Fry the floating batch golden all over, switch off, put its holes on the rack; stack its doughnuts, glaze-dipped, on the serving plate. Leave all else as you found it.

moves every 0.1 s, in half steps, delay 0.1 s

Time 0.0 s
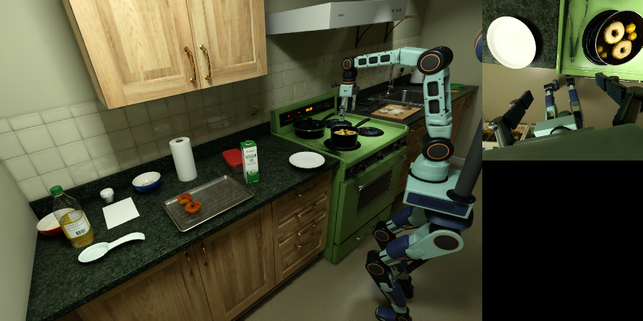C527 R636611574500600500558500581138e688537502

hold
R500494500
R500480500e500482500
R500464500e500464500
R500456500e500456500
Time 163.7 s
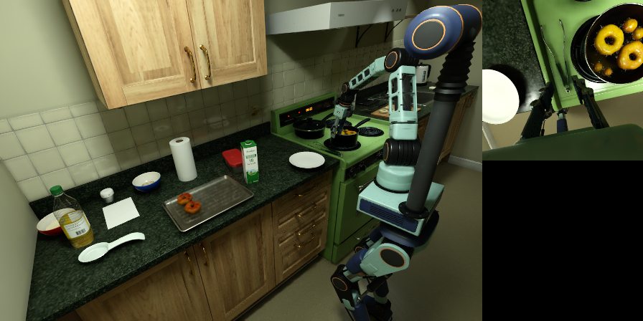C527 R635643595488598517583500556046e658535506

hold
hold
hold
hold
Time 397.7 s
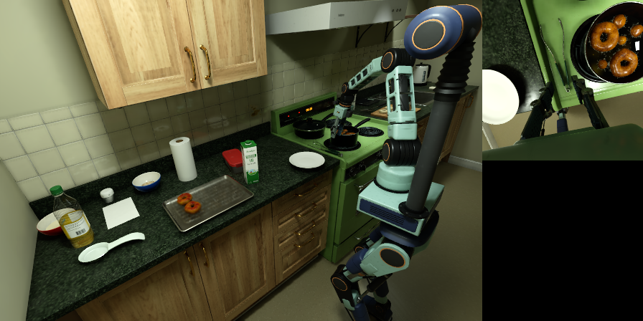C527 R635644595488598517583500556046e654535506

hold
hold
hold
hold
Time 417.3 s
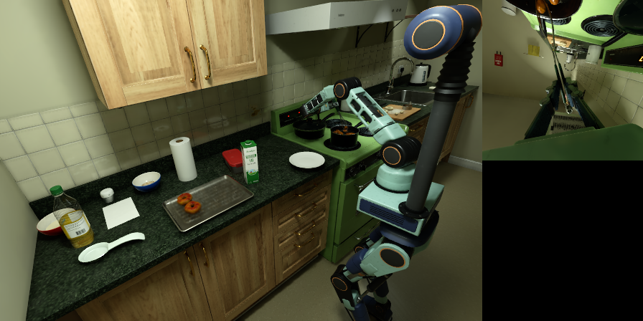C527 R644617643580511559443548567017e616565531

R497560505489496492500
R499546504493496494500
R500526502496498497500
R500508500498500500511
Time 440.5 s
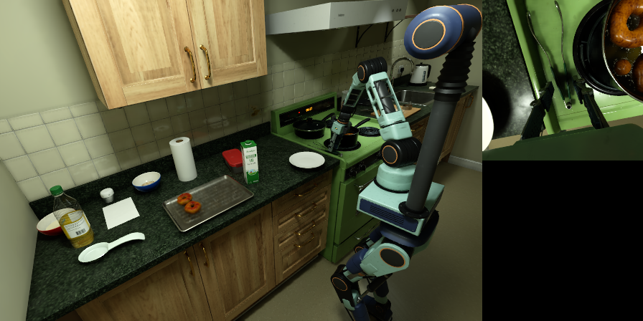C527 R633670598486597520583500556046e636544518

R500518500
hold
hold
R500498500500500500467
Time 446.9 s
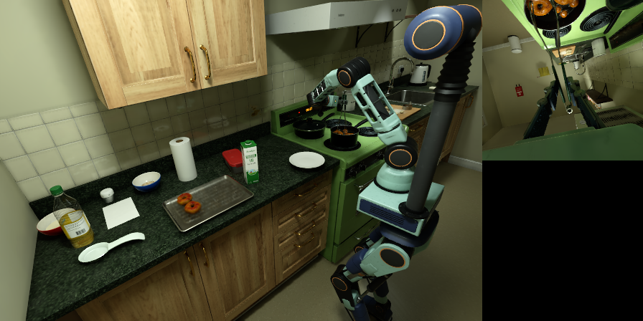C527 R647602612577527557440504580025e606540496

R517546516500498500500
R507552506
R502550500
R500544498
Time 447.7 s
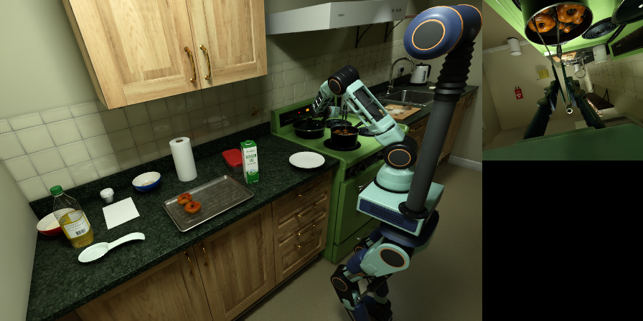C527 R649617614577527558439504579025e601547502

R500500498498500500490
R500498500
hold
hold
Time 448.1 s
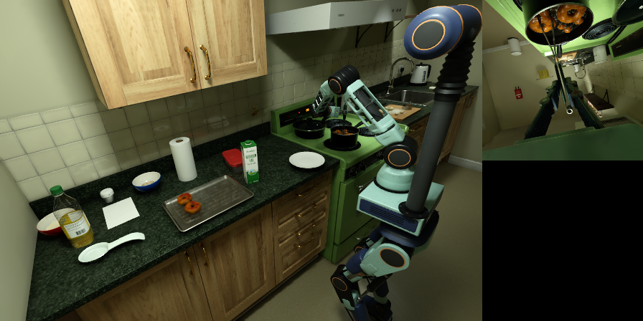C527 R649617614577528558439505579017e601547502

hold
hold
R500496500
R500476500
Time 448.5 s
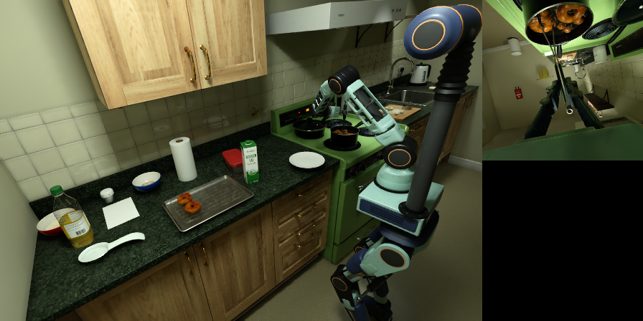C527 R649617614577528558439505579017e601547502

R500452500
R500430500502500500500
R496422497504500503500
R479426483
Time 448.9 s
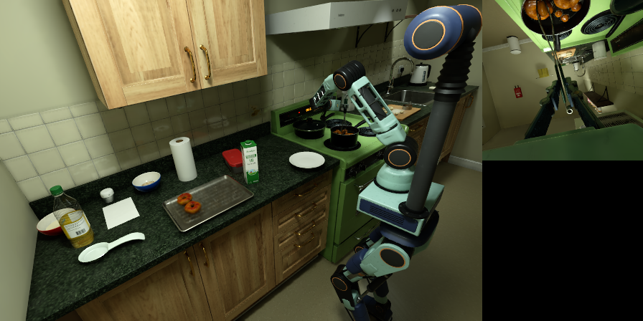C527 R649603614577528558439503579017e607541497

R461438471502500500500
R451462469502500500500
R456484475
R474496486
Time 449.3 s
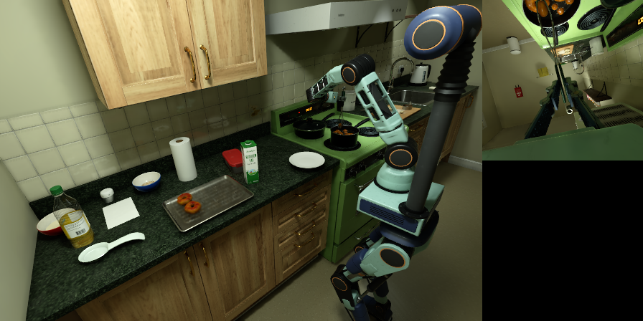C527 R640595607576528559438502579017e609537490

R493500496
hold
hold
R479500485500494500500
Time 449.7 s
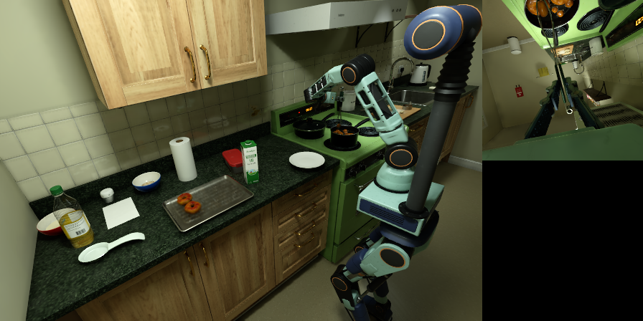C527 R639595607576528558439502579017e608537490

R456502468500488500500
R433504449500484500500
R420506440498478500500
R415508435498476500500
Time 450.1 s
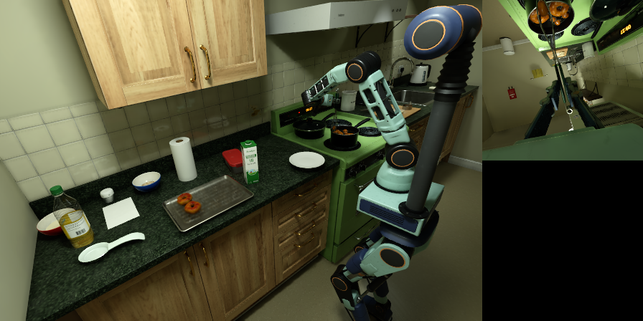C527 R626596597568528568429503570017e612532481

R416508431500476500500
R415508429500474500500
R417508428498474500500
R417508428498474500500
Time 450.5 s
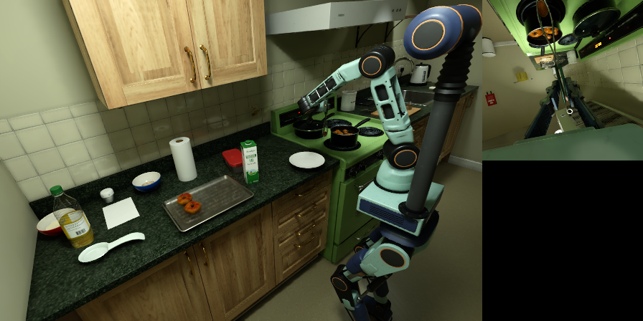C527 R607597581553528580416503555017e619528472

R417508429498476500500
R417510428498474500500
R419508426500474500500
R421508426500474500500
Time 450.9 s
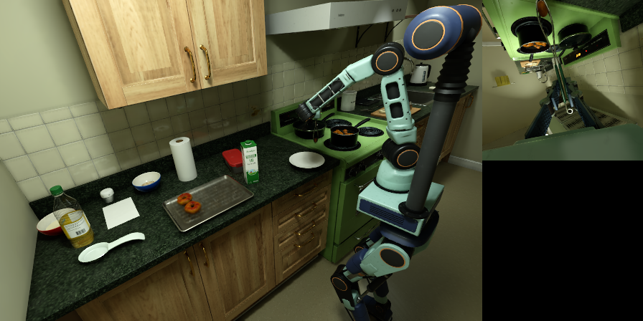C527 R589599565536528589407503537017e624526466

R419508428498472500500
R417510428498470500500
R419508428500472500500
R417508428500472500500
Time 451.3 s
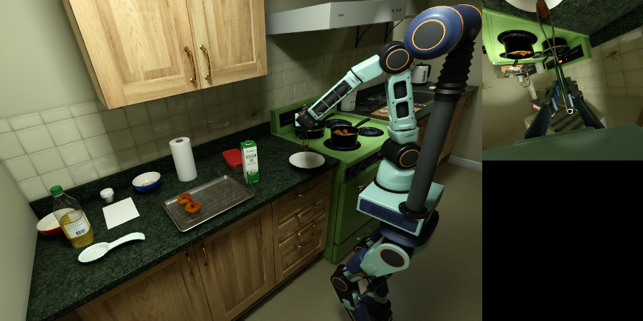C527 R571601548516529594401504516017e625525463

R417508429498472500500
R418508432498470500500
R418508434500470500500
R416506433500470500500e488504479
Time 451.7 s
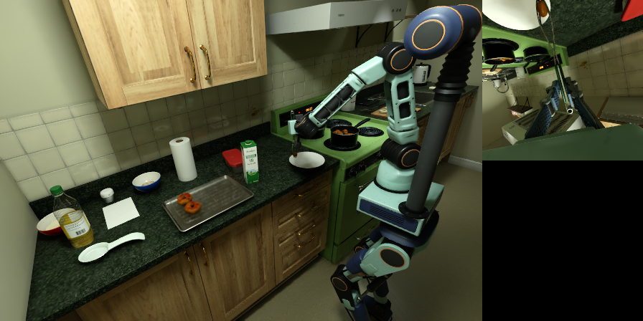C527 R553603533495529596400504494017e624526460

R412506433498468500500
R411506436498468500500
R412506443500470500500
R411506445500470500500
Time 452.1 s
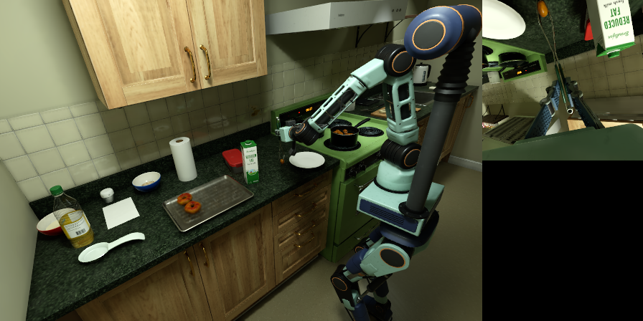C527 R534604519474530592404504471017e620527456

R409504444500470502500
R407502448500468502500
R407502454500468502500
R407500458500470502500
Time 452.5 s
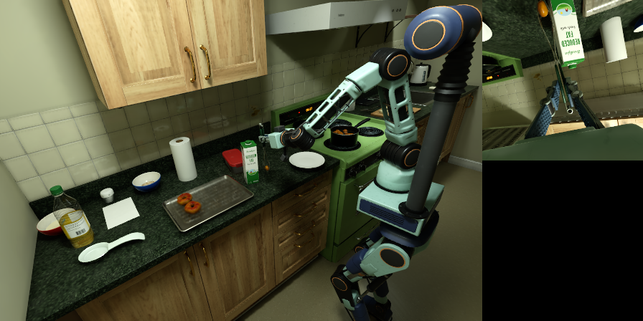C527 R514605507453530583413503450017e615529454

R404500462498470502500
R401500465498470502500
R402498471499470504500
R403498478499470504500
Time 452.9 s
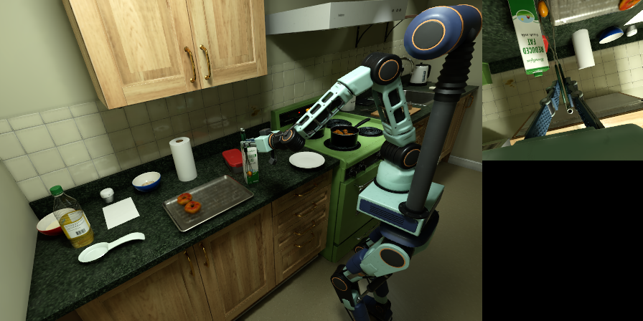C527 R492605499436529571426502433017e608532454

R404500482499472504500
R413510488499476504500
R428524491501480504500e458526497
R460536498
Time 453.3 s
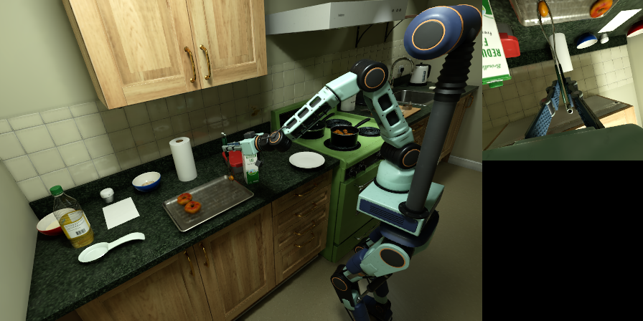C527 R473608495424528558439500421017e599537454

R487544501500496502500
R499544504
R502540502
R502524500
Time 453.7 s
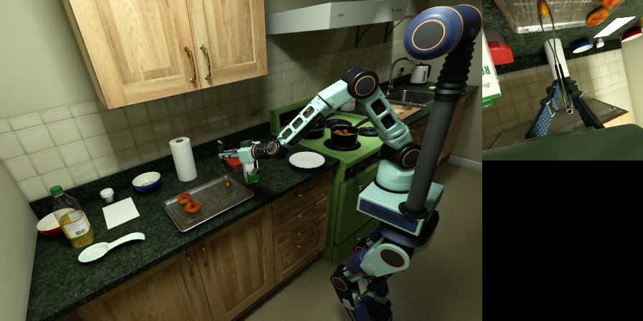C527 R471617495423527557441500420017e593541453

R502508500500500500511
hold
hold
hold
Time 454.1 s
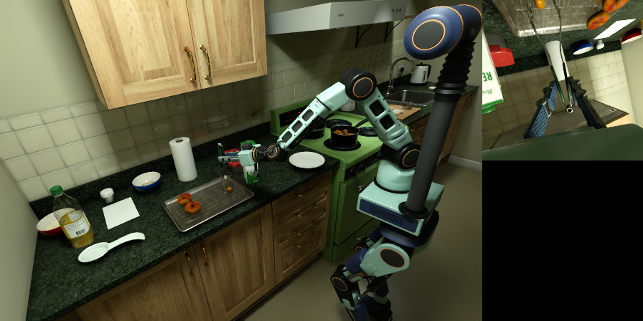C527 R472618495423527557441500420029e593541453

R500496500
R500484500
R500468500
R500454500
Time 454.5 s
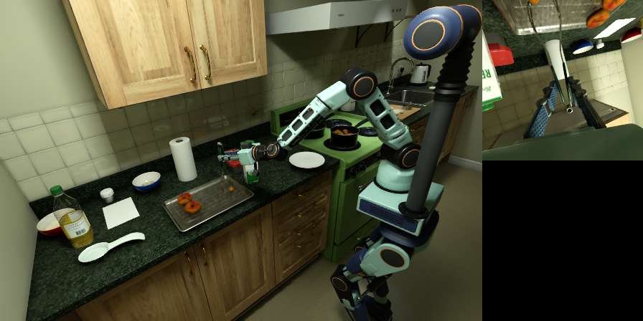C527 R472615495423527557441500420029e594540454

R500448500
R500454502
R500464502
R500482500
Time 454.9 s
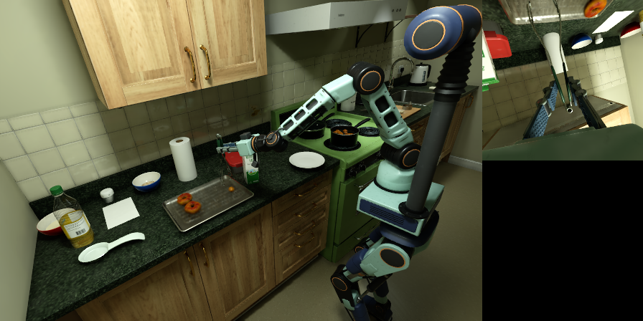C527 R472605496423528557441500420029e599537454

hold
hold
hold
hold
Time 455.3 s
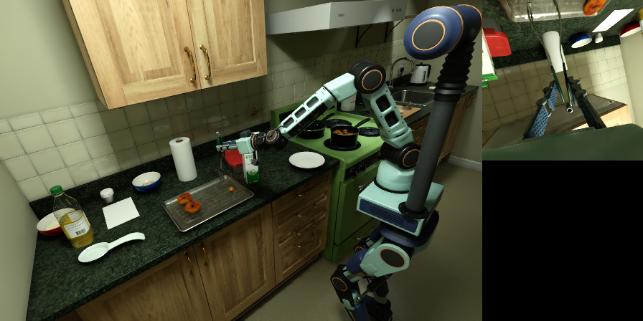C527 R472604495423527557441500420029e599537454

R523500499500508498500
R547500498500516498500
R572498497502524498500
R589498504503532496500
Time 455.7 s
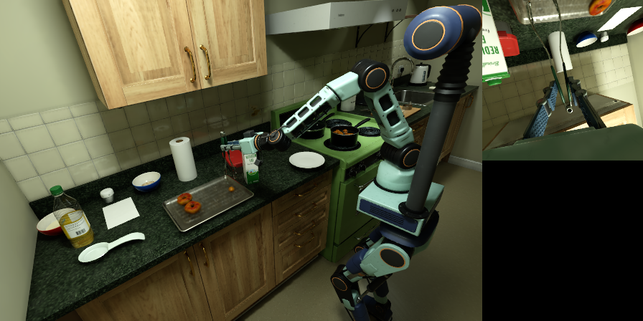C527 R481604495429528565432501426029e603535452

R595498516501536496500
R595498526501536496500
R591496533501532496500
R590496537501532496500
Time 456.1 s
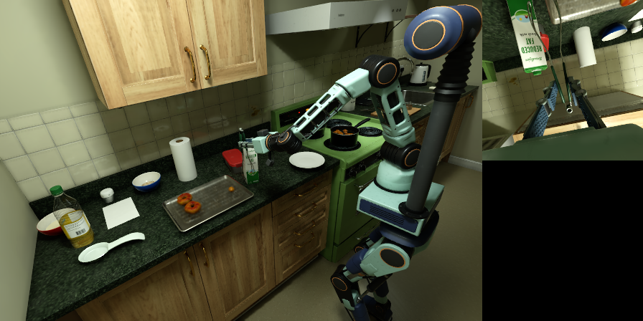C527 R501604500448529580417503445029e608532451

R591496545501532496500
R585496551501530496500
R584496556501528496500
R583496560501528496500
